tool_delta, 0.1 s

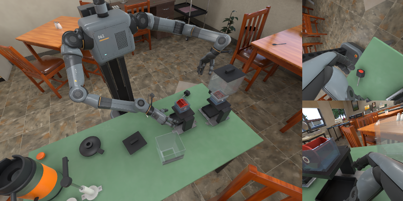R 79 763 510, 71 61 34, 44 -1 -90, 96, tips 17 -13 122, 29 101 125, 6 107 125, -13 40 67. L 334 647 790, -24 70 -67, 45 -54 -72, 70, tips 16 -3 124, 28 -90 125, 6 -90 125, -13 -40 67. Base. Camera 840, -5 76 65, 100 7 0

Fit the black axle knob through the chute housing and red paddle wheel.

R500500500t500500500i501504498m500501500r500500500 L489464543515500476501t501499500i500500500m500500500r500500500 B500500500
